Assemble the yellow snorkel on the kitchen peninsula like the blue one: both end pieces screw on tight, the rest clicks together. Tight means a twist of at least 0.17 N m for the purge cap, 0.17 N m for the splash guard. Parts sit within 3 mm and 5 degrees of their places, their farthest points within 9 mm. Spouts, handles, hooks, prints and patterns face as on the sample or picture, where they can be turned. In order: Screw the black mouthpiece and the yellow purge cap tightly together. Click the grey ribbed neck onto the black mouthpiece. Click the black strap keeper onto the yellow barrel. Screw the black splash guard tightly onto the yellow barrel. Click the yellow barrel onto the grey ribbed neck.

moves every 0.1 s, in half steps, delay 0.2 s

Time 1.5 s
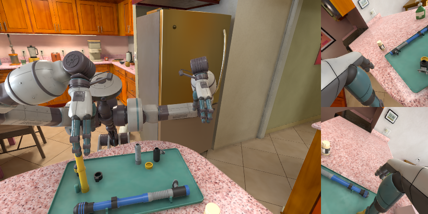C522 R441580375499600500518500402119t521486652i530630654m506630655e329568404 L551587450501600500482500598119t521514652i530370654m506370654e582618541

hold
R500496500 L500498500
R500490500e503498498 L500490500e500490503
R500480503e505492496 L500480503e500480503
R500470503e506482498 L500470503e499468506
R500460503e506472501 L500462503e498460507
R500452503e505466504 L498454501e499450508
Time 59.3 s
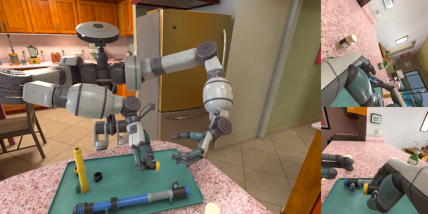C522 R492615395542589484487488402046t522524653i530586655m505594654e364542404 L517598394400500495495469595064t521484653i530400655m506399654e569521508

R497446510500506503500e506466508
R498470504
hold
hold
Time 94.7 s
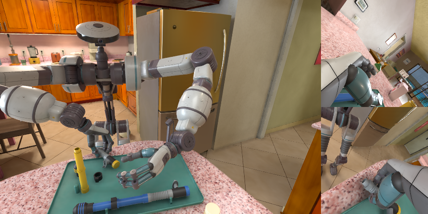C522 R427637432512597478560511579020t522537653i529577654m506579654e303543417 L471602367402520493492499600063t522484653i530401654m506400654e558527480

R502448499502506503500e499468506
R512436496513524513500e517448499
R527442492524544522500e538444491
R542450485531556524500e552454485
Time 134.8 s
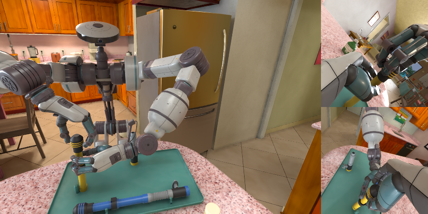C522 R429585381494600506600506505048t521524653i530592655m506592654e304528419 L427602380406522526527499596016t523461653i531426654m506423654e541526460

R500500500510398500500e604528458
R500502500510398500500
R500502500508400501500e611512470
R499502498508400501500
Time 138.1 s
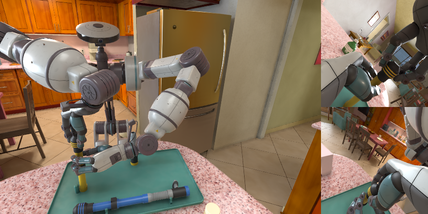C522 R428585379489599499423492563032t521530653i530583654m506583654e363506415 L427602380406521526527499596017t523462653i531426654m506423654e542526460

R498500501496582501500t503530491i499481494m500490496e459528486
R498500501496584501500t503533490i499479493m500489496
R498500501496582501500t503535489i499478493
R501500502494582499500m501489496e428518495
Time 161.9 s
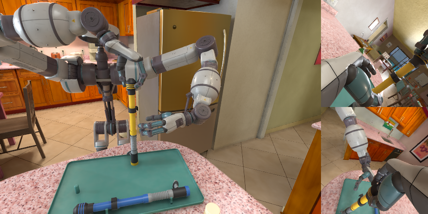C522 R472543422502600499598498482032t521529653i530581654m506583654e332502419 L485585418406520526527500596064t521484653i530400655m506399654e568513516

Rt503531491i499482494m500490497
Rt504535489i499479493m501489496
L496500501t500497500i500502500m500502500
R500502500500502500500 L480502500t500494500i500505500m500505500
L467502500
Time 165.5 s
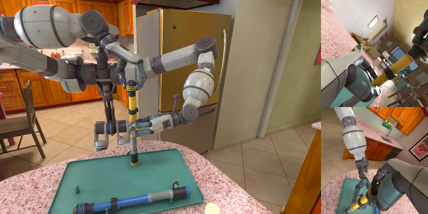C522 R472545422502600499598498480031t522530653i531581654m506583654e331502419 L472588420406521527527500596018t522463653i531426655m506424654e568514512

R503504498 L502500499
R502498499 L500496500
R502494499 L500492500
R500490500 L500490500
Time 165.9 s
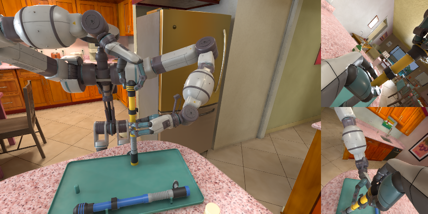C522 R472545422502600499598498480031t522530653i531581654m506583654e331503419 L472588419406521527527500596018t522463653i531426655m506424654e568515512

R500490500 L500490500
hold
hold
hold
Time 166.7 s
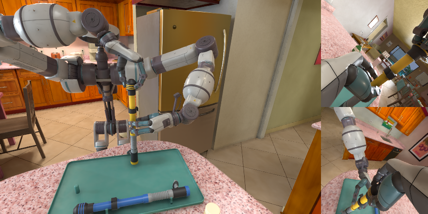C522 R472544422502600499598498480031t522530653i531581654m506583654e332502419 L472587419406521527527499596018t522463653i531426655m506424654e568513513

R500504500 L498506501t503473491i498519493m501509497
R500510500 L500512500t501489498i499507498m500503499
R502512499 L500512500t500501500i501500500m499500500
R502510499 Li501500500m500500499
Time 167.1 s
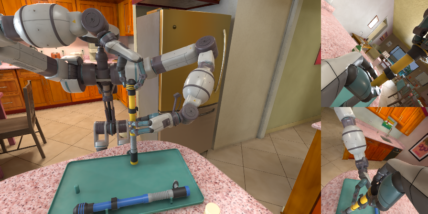C522 R472544422502600499598498480031t522530653i531581654m506583654e332502419 L472587420406521527527500596018t522463653i531425655m506424654e568513513

R500506500t503532490i498480493m501490497 L500502500i500499500m500499500
Rt503533490 Lt500500499m500499500
Rt504534488i499479492m501489496 Lt500502500i500498500m500497500
Rt504534489 Lt500506500i500492500m500493500
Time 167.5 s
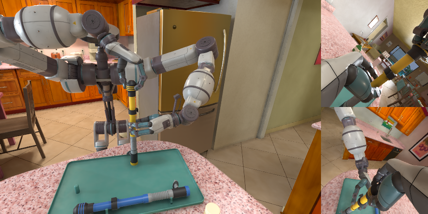C522 R472545422502600499598498480031t522530653i530581654m506583654e332503419 L472588419406521527527500596022t522466653i531423655m506422654e568514512

Lt500510500i499486499m500490500
Lt500510500i499487499m500489500
Lt500510500i499488499m500489500
Lt500510500i499490500m500489500
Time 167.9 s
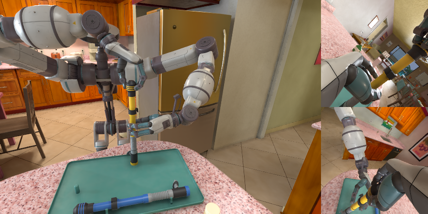C522 R472545422502600499598498480031t522530653i531581654m506583654e332503419 L472588419406521527527500596038t522473653i531414655m505414654e568514512

Li499491500m500491500
hold
Li500498500
Rt502521495i499487496m500493498 L508498497
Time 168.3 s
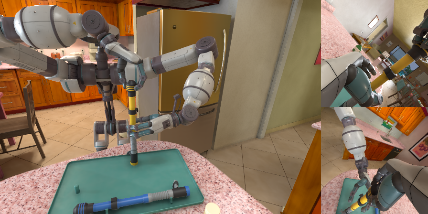C522 R472545422502600499598498480031t522530653i531581654m506583654e332503419 L472588420406521527527500596060t522483653i530402654m505403654e568514512

Rt500504500i500498500m500499500 L525496493
R502504499t500499500i500501500m500501500 L546490487
R502504499 L567486482
Rt500500499i500501500m500501500 L580482479
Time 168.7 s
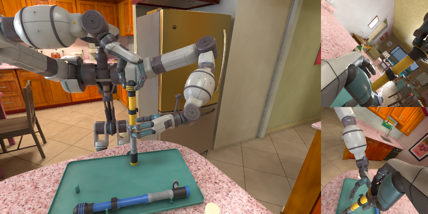C522 R472545422502600499598498480033t522529654i531582654m506583654e332503419 L475588419406521527527500596064t522484653i530400654m505400654e568514513

Ri500501500m500501500 L586484477
Rt500497500i500504500m500504500 L577484479
R500500500t500493500i500509500m500509500 L558488483
Rt500490500i499513500m500512500 L537490489
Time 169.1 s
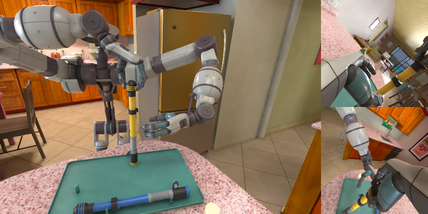C522 R472545422502600499598498480037t522527653i531584654m506585654e332503419 L491584414406521526527500596064t522484653i530400654m505400654e568512514

Rt500490500i499513500m500512500 L519496495
R500490500t500491500i499512500m500511500e498488507
R500470500t500493500i500508500m500508500
R497444502
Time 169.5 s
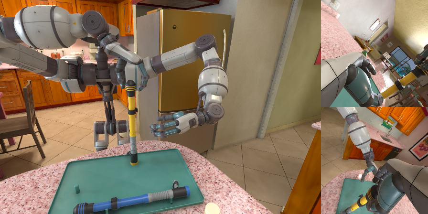C522 R472545422502600499598498480060t522517653i530598654m506598654e332503419 L498582412406521527527500596064t522484653i530400654m505400654e567511514

R492422503
R475416507e485472519
R442438517e450478526
R410470524
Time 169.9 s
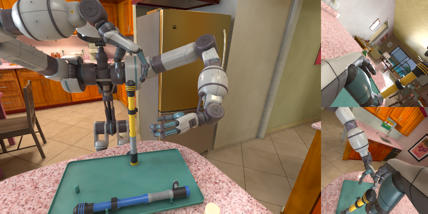C522 R471533422502600499598498480071t522512653i530604654m506604654e332499421 L498583412406521527527500596064t522484653i530400654m505400654e567511514

R394490529
R400500527e411516526
R422504520
R453502514
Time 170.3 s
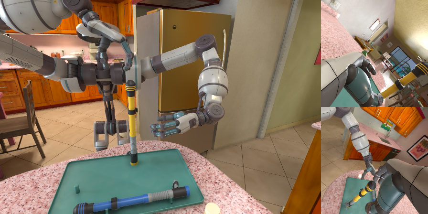C522 R454527427502600498598498480072t522512653i530604654m506604654e318498426 L498583412406521527527500596064t522484653i530400654m505400654e567511514

R482502506
hold
hold
R500500500
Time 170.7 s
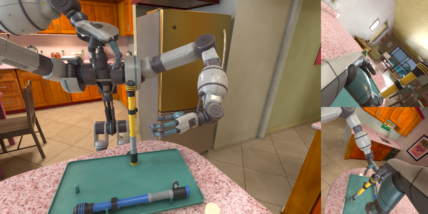C522 R445527430502600499598498480072t522512653i530604654m506604654e307500429 L498582412406521527527500596064t522484653i530400654m505400654e567511514

hold
hold
R497498500 L497500500
R497500500 L497500500
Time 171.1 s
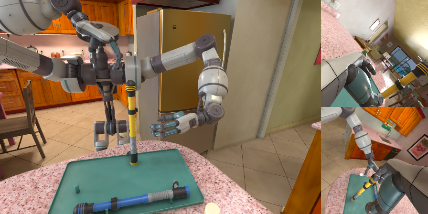C522 R445527430502600499598498480072t522512653i530604654m506604654e307500429 L498583412406521527527500596064t522484653i530400654m505400654e567511514

hold
R500500500
hold
hold
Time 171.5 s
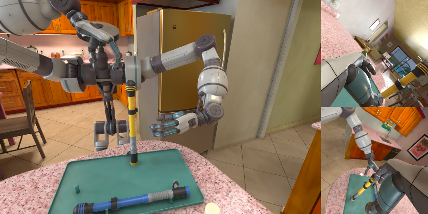C522 R444527430502600499598498480072t522512653i530604654m506604654e307500429 L498582412406521527527500596064t522484653i530400654m505400654e567511514

hold
hold
hold
hold
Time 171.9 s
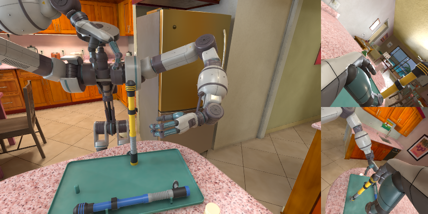C522 R444527430502600499598498480072t522512653i530604654m506604654e307500429 L498582412406521527527500596064t522484653i530400654m505400654e567511514

hold
hold
hold
hold
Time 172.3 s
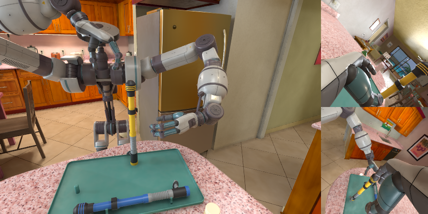C522 R444527430502600499598498480072t522512653i530604654m506604654e307500429 L498582412406521527527500596064t522484653i530400654m505400654e567511514

done
